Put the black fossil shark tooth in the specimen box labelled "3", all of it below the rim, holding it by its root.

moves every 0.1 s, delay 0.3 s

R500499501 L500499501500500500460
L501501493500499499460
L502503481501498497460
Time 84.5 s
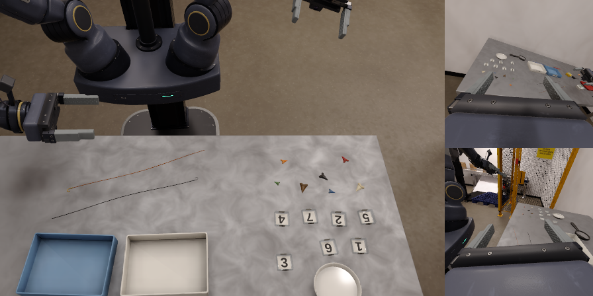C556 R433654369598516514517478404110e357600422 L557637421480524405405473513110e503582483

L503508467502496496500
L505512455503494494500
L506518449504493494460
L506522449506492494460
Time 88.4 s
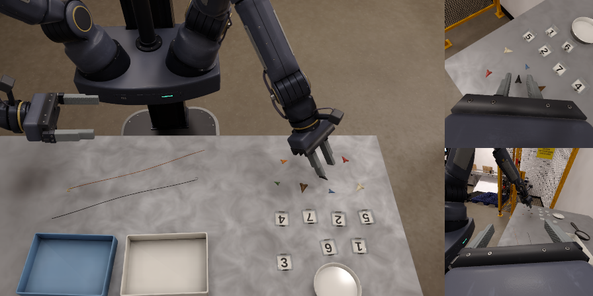C556 R433654369598516514517478404110e357599422 L566695360546578457432500427032e503594427

L500510502
L500506501
L500503500
L500501501
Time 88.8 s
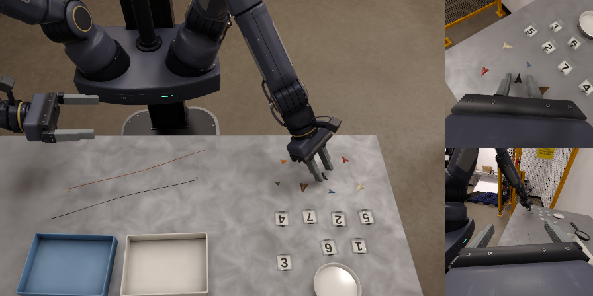C556 R433654369598516514517478404110e357599422 L567701359547578458433500426032e503597422

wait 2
L500501501500500500497
hold
L500501501500500500496
hold
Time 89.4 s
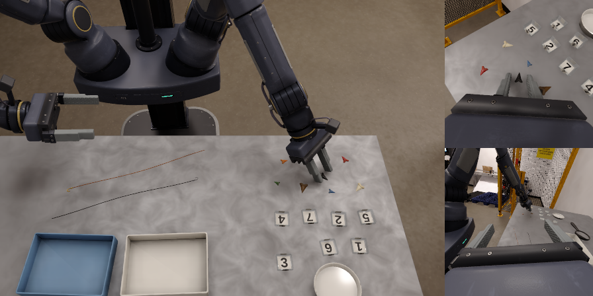C556 R433654369598516514517478404110e357599422 L566702359547578457433500426032e502598421

L500501501500500500497
hold
L500501501501500500497
hold
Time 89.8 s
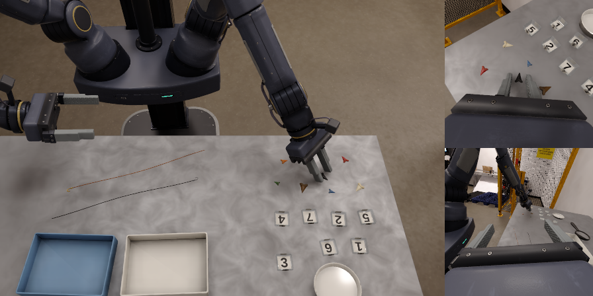C556 R433654369598516514517478404110e357599422 L566702359547577457433500426026e502598421

L500501501500500500497
hold
L501501501500500500497
hold
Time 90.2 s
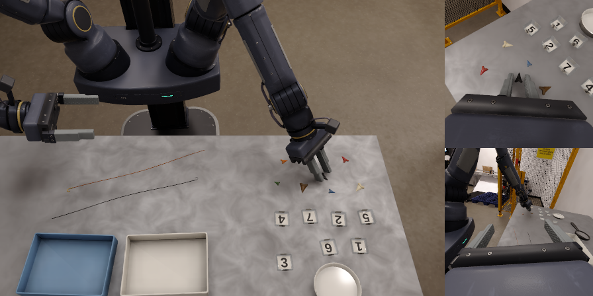C556 R433654369598516514517478404110e357599422 L566702359547578458433500426020e502598421

L500501501501500500497
hold
hold
hold
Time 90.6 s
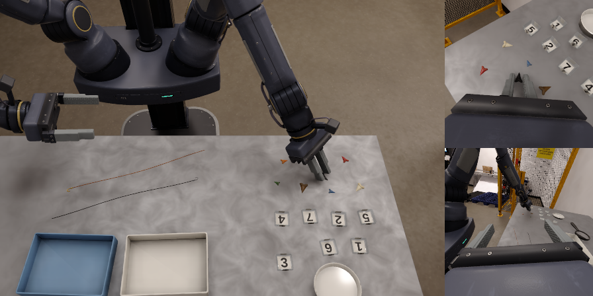C556 R433654369598516514517478404110e357599422 L566702359547577457433500426017e502598421

L500495500
L498488497
L493480487e499494508
L486479477e499496506
L481481466500500501500e501500500
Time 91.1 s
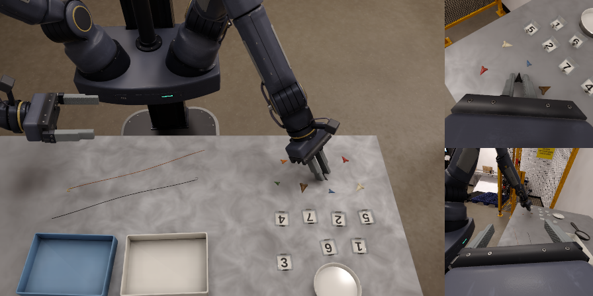C556 R433654369598516514517478404110e357599422 L566701359547578458433501426017e502597422

L476485457501500502500e505505493
L474489452503500504500e514511488
L473493452504500505500e521517484
L474496452505500507500e525523480
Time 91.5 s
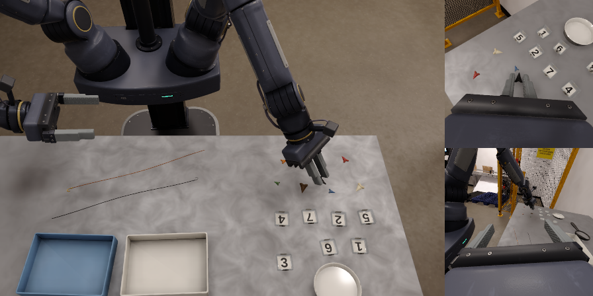C556 R433654369598516514517478404110e357599422 L560693348546578458432500426017e502596423

L474497452507501508500e525531474
L474500452508501509500e523540468
L474502454508500509500e517549464
L477504459507500508500e510554463
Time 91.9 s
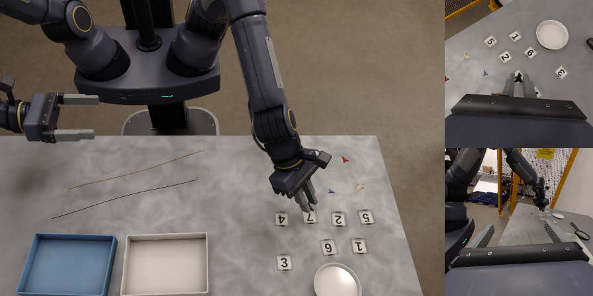C556 R433654369598516514517478404110e357599422 L549691328540584464433500426017e511605415

L481506465506500508500e502558466
L488508477504500506500
L492509486
L496504494500500501500
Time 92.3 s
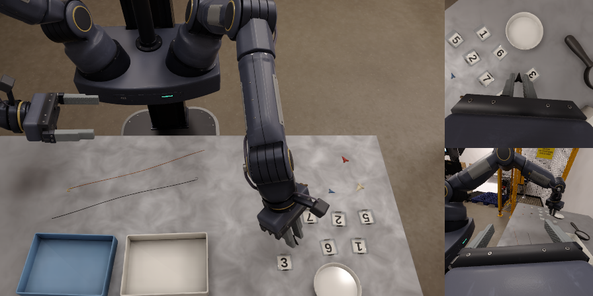C556 R433654369598516514517478404110e357599422 L539692310529592474432501427017e516626400

hold
hold
L500499501
L500500501
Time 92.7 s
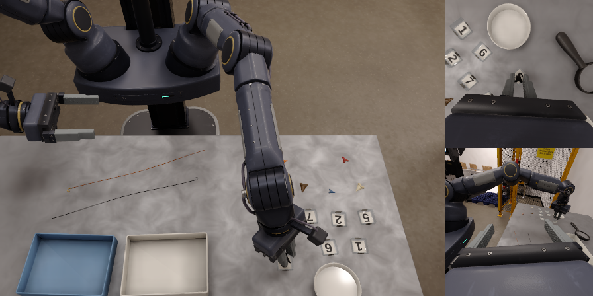C556 R433654369598516514517478404110e357599422 L537695304525594477433500426017e514635396

L500503501
L500506501499501499500
L500508501
L500506502
L500505502
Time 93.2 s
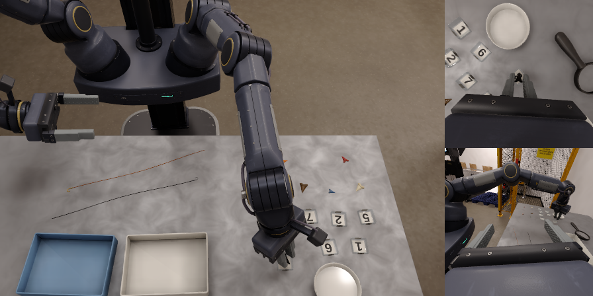C556 R433654369598516514517478404110e357599422 L536696304525594477432500426017e514635396

hold
L500501501
hold
hold
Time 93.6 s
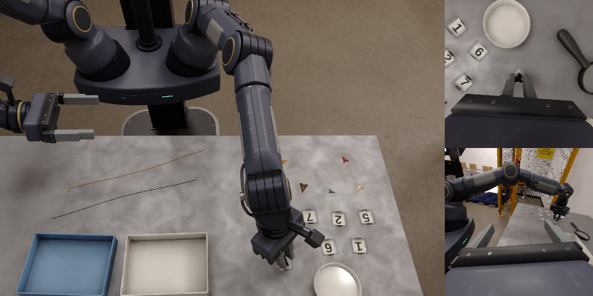C556 R433654369598516514517478404110e357599422 L536699304525594476432500427017e515635396

hold
L500499501500500500523
hold
hold
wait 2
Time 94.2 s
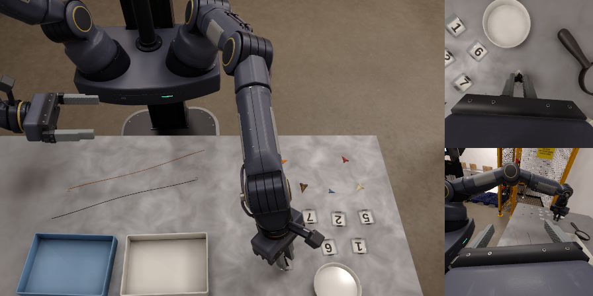C556 R433654369598516514517478404110e357599422 L537699304525594476432500427017e515635396

hold
L500494502
L499485502
L497472504499500499500
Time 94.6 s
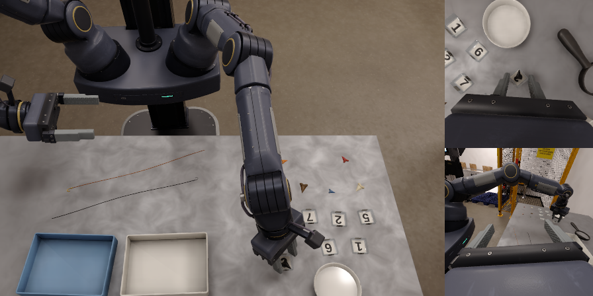C556 R433654369598516514517478404110e357599422 L536699304525594476432500427040e514635396

L493461508498500498500
L488454512498500498500
L484454516498500498500
L483461517
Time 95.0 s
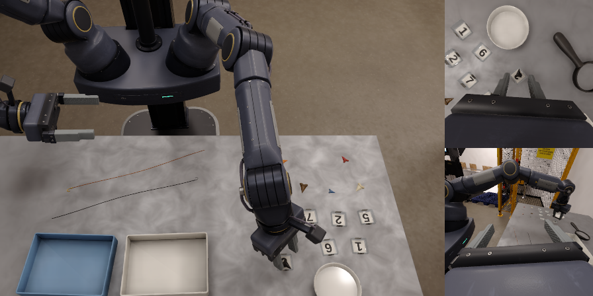C556 R433654369598516514517478404110e357599422 L535690305527593475432500427040e514629398

L484469517499500498500
L488482512499500499500
L494491506
R500500501
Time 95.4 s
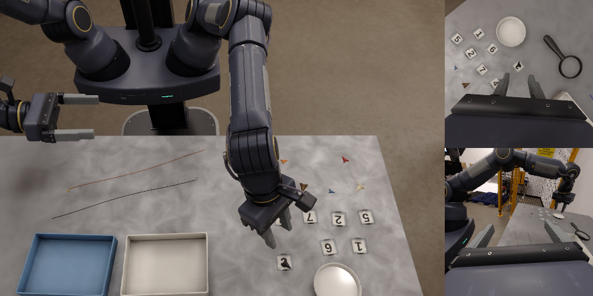C556 R433654369598516514517478404110e357599422 L529674311529592473432500427040e512616406

hold
hold
hold
hold
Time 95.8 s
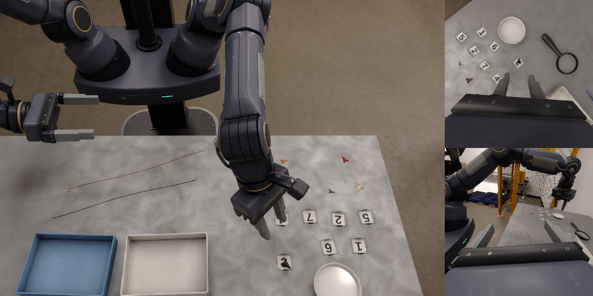C556 R433654369598516514517478404110e357599422 L527671313529591472432500427040e512614407

hold
hold
hold
R500499501
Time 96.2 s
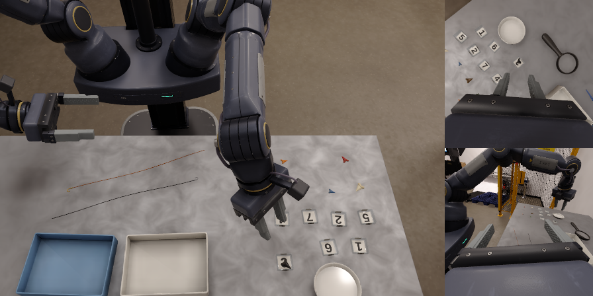C556 R433654369598516514517478404110e357599422 L527671313529592472432500427040e512614407

hold
hold
hold
hold
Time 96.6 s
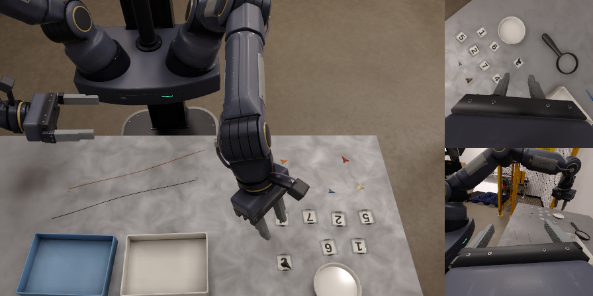C556 R433654369598516514517478404110e357599422 L527671313529592472432500427040e512614407

done
